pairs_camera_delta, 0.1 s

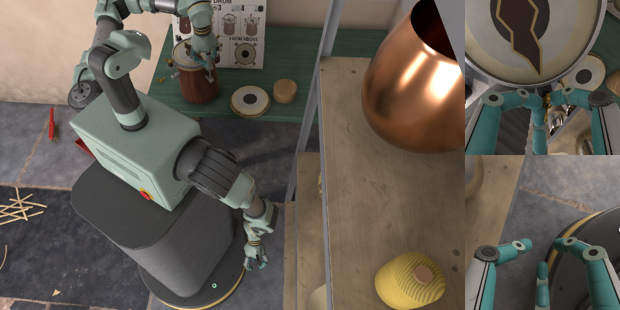R 103 496 1461, 6 83 55, -93 -15 32, 36, tips 0 -26 146, 22 13 147, -22 13 147. L -95 -341 1219, 4 53 85, 62 -68 39, 8, tips 0 17 132, 7 -4 130, -6 -9 130. Base. Camera 1839, -4 -53 -85

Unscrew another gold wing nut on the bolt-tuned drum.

R: position x=+0 y=+0 z=+0 grip=+1 thumb thumb_x=+0 thumb_y=+0 thumb_z=+1 index index_x=+1 index_y=+0 index_z=+0 middle middle_x=+0 middle_y=+0 middle_z=+0 | L: position x=+4 y=+1 z=-1 rotation rx=-1.7 ry=-19.0 rz=-30.5 grip=-8 thumb thumb_x=+0 thumb_y=-4 thumb_z=-3 index index_x=+0 index_y=+0 index_z=-1 middle middle_x=-4 middle_y=+7 middle_z=+0 | base forward=+0 left=+0 turn_left=+0.0
